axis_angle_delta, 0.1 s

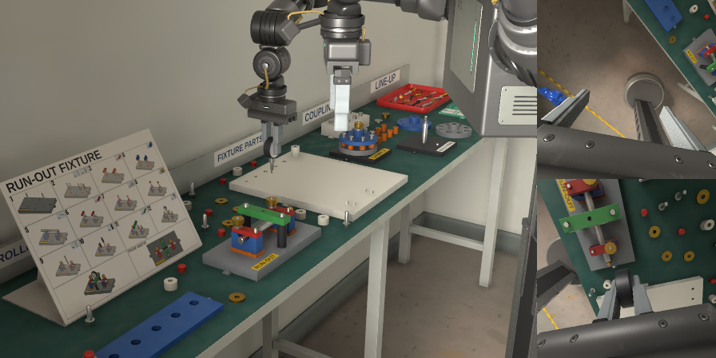R 514 -224 188, 0 0 -100, 84 -55 0, 18. L 400 329 442, 0 0 -100, 0 -100 0, 110. Base. Camera 486 1482 781, 2 -93 -37, -100 -2 0

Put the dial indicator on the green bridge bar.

right position: 0.8 5.8 0.3; rotation: 0.66 -0.75 0.10 0.2; gripper: 1.2
left position: 0.0 0.0 0.0; rotation: -0.39 -0.71 -0.58 0.1
base: 0.0 0.0 0.0
